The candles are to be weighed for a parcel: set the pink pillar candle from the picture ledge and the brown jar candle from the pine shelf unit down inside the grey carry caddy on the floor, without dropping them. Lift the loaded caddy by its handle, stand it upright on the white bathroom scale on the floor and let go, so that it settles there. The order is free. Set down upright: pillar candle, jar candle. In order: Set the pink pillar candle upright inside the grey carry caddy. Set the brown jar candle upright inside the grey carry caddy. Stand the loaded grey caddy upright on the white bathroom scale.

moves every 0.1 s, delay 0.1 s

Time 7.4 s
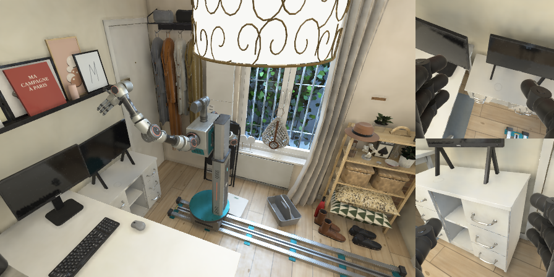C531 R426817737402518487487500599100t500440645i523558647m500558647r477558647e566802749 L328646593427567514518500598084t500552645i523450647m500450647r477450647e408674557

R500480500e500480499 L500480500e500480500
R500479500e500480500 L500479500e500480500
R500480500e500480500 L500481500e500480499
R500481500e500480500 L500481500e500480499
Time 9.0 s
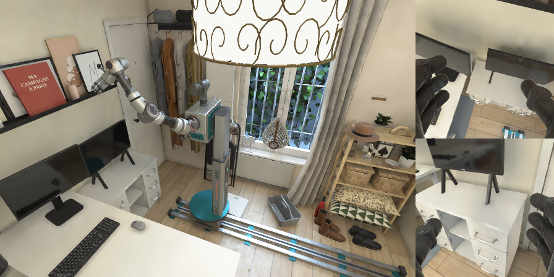C531 R426783737402517487487500599100t500440645i523558647m500558647r477558647e566767748 L328612593427567513518500598084t500552645i523450647m500450647r477450647e408640556

L500497500
hold
hold
hold
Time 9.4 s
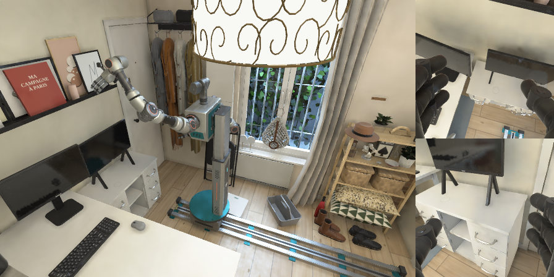C531 R426782737402517487487500599100t500440645i523558647m500558647r477558647e566767748 L328611593427567514518500598084t500552645i523450647m500450647r477450647e408639556

hold
B501500499
B508500496
B519500491
B532500485
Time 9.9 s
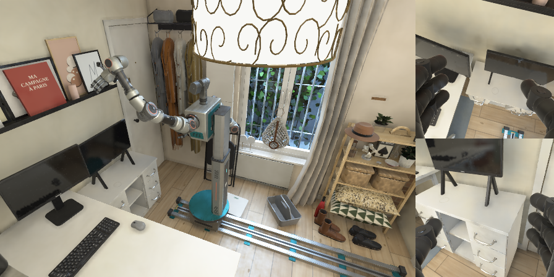C531 R424782739402517488488500599100t500440645i523558647m500558647r477558647e564767749 L325610596427566515520500598084t500552645i523450647m500450647r477450647e403639558

L492503504 B543501480
B552502476
B558502473
B561504471
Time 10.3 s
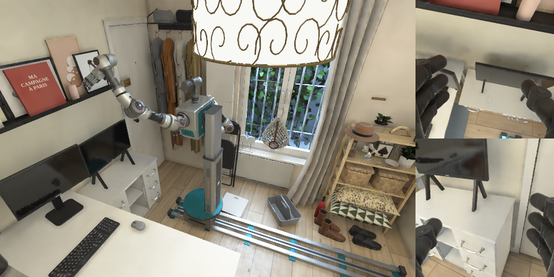C531 R408782753402518495495500600100t500440645i523558647m500558647r477558647e549767752 L298611618428567520527500596084t500552645i523450647m500450647r477450647e375639574

B561506471
B558506472
B553507474
B545507478
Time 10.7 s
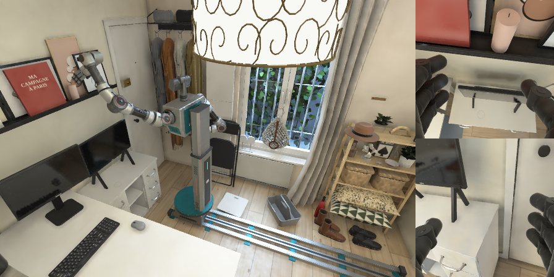C531 R390782769402518504504500600100t500440645i523558647m500558647r477558647e531767756 L269611645431567526535500594084t500552645i523450647m500450647r477450647e343639594

B536506483
B524505488
B511503494
hold
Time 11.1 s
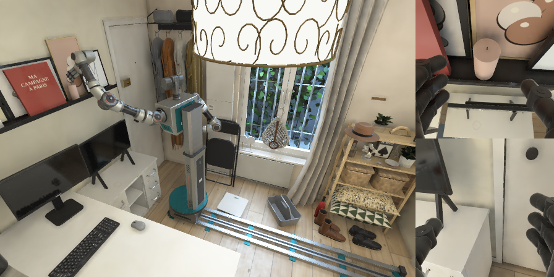C531 R382783776402518508508500600100t500440645i523558647m500558647r477558647e523767757 L256611657432567528539500592084t500552645i523450647m500450647r477450647e328639602

hold
hold
hold
hold
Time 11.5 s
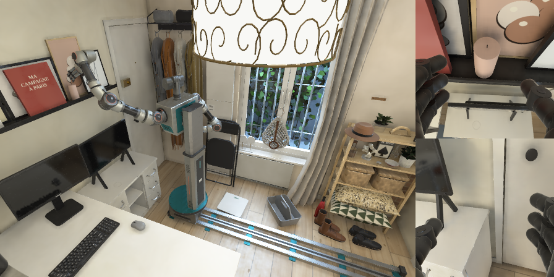C531 R384782776402517508508500600100t500440645i523558647m500558647r477558647e523767757 L258610655431567529539500592084t500552645i523450647m500450647r477450647e329639602

hold
hold
hold
hold
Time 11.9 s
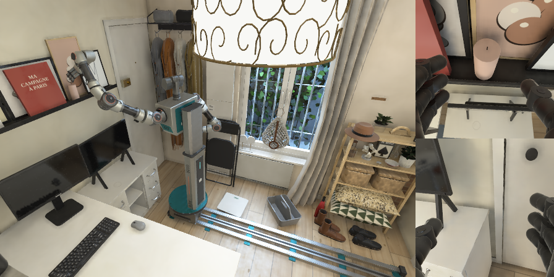C531 R384782776402517508508500600100t500440645i523558647m500558647r477558647e523767757 L258611656431567529539500592084t500552645i523450647m500450647r477450647e328639602

L497502502500500499500t500499501
L486515508498500495500t500495501i500504500m500504500r500504500
L475527513496500491500t500495500
L472529515496499489500i500504500m500504500r500504500
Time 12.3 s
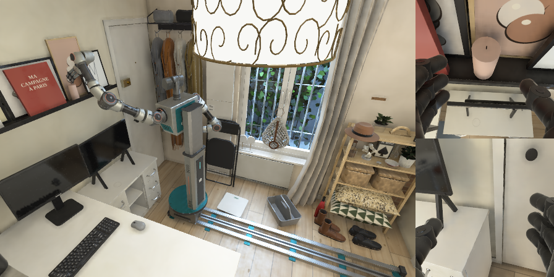C531 R384782776402517508508500600100t500440645i523558647m500558647r477558647e523767757 L252617659437573527539500592079t500549645i523452647m500452647r477452647e326639607

L477525514496499491500t500499500i500501500m500501500r500501500
L488514508498500495500t500490500i500505500m500505500r500505500
Lt500499500i500502500m500502500r500502500
Lt500494500i500504500m500504500r500504500
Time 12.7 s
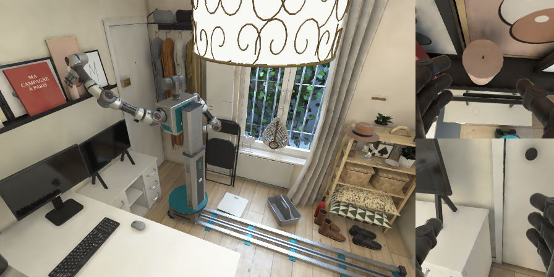C531 R383782776402518508508500600100t500440645i523558647m500558647r477558647e523767757 L246624663444579524538500592070t500544645i523456647m500456647r477456647e323639613

Lt500503500i500499500m500499500r500499500
hold
hold
L498501501
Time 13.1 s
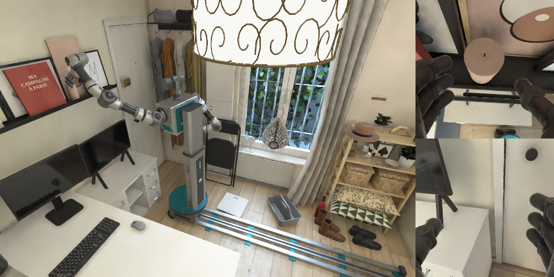C531 R383782776402518508508500600100t500440645i523558647m500558647r477558647e523767757 L246624662443579524538499592073t500546645i523455647m500455647r477455647e323639613

L499500501
hold
L500500500
hold
hold
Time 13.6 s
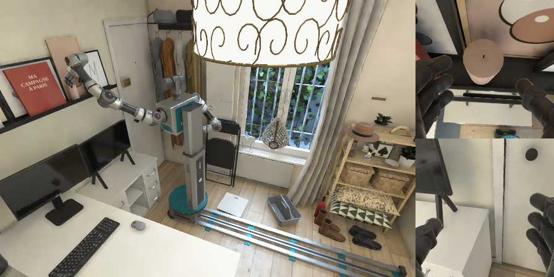C531 R384782776402517508508500600100t500440645i523558647m500558647r477558647e523767757 L246624662443579524538500592073t500546645i523455647m500455647r477455647e323639613

L492510503499499500500
L485520505
L484521506
L487518505
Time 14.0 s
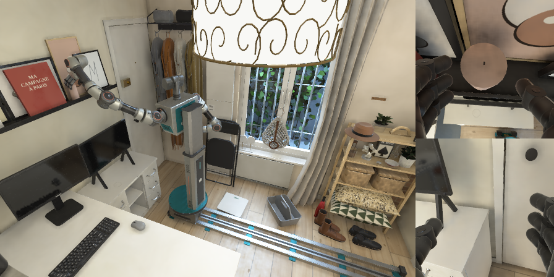C531 R383782776402517508508500600100t500440645i523558647m500558647r477558647e523767757 L241630664443579523537500593073t500546645i523455647m500455647r477455647e320642613

L490514504
L492511503
L496506502
L499502501
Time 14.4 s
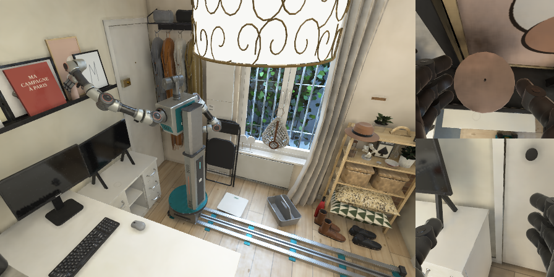C531 R384782776402517508508500600100t500440645i523558647m500558647r477558647e523767757 L237635666443579523537500593073t500546645i523455647m500455647r477455647e319644614

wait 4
L501500499
hold
L501499499
hold
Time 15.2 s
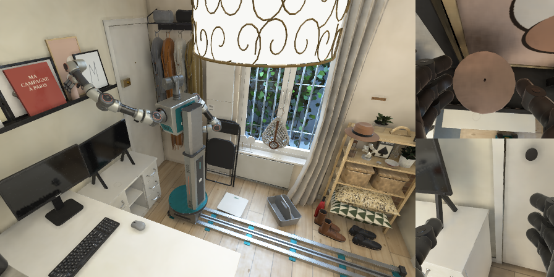C531 R383782776402517508508500600100t500440645i523558647m500558647r477558647e523767757 L237635665443579523537500593073t500546645i523455647m500455647r477455647e319644613

L500500500
Lt500498500i500502500m500502500r500502500
Lt500496500i500505500m500505500r500505500
hold
Lt500496500i500505500m500505500r500505500
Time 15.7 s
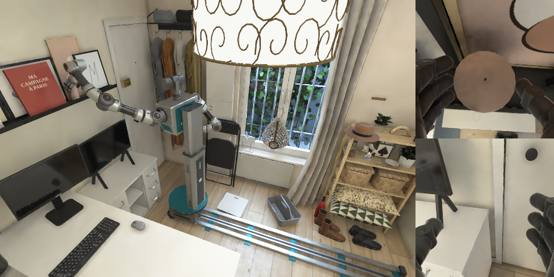C531 R383782776402517508508500600100t500440645i523558647m500558647r477558647e523767757 L237635665443579523537500593068t500544645i523458647m500458647r477458647e319644613

Lt500496500i500505500m500505500r500505500
Lt500495500i500505500m500505500r500505500
Li500505500m500505500r500505500
Lt500495500i500505500m500505500r500505500
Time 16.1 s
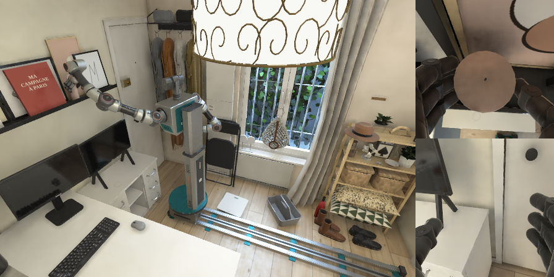C531 R383782776402517508508500600100t500440645i523558647m500558647r477558647e523767757 L237635665443579523537500593058t500539645i523464647m500463647r477464647e319644613

Lt500495500i500505500m500505500r500505500
Lt500495500i500505500m500500499r500505500
Lt500495500i500506500r500506500
Lt500500499i500506500r500506500
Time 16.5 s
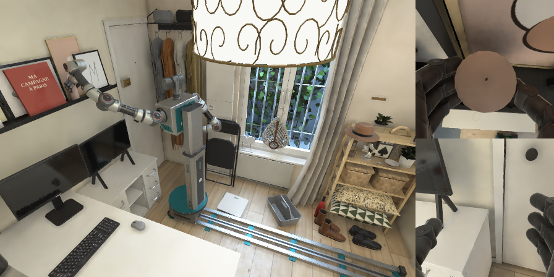C531 R383782776402517508508500600100t500440645i523558647m500558647r477558647e523767757 L237635665443579523537500593054t500536645i523469647m500464647r477469647e319644613

Li500502499r500502499
Lt500488497i500506498m500506499r500506498
Lt500475493i500510497m500512498r500510497
Lt500467489i500515496m500516497r500515496
L501498500
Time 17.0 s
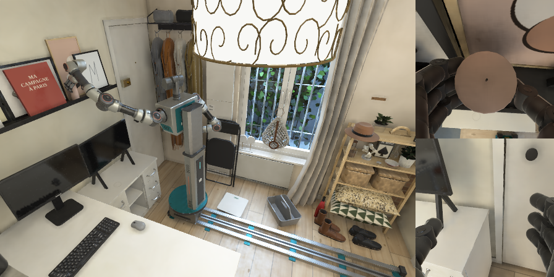C531 R383782776402518508508500600100t500440645i523558647m500558647r477558647e523767757 L237635665443579523537500593050t500534644i523471646m500466646r477471646e319644613

L501491500i500516496m500516497r500516496
L503483499
L508475497500501501500
L516472494
